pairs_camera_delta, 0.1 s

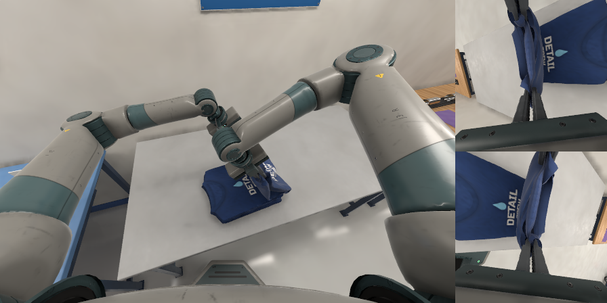R 129 92 585, 50 42 76, 79 -58 -20, 5. L 56 -49 690, 50 43 76, -79 58 20, 7. Base. Head 0 48. Camera 1539, 0 -67 -75

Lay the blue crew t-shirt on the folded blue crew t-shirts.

R: position x=-9 y=+5 z=+0 rotation rx=+0.4 ry=+0.7 rz=-0.7 grip=-1 | L: position x=-9 y=+5 z=+0 rotation rx=+0.4 ry=+0.7 rz=-0.7 grip=-1 | base forward=+0 left=+0 turn_left=+0.0 | head pan=+0.0 tilt=-0.2
